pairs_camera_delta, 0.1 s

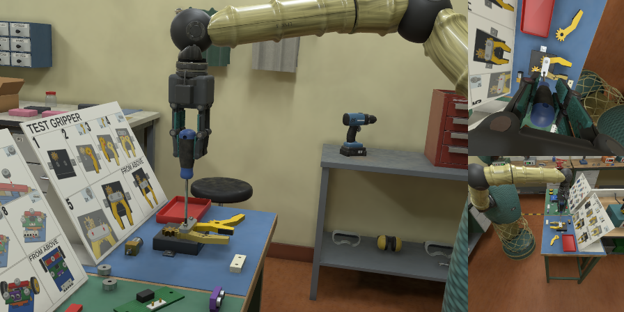R -89 -18 1017, -4 97 22, 96 10 -26, 31. Base. Camera 428, 6 -97 -22

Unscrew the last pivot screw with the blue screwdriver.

position x=-6 y=+2 z=+0 rotation rx=+1.1 ry=-27.4 rz=-6.2 grip=-31 | base forward=+0 left=+0 turn_left=+0.0
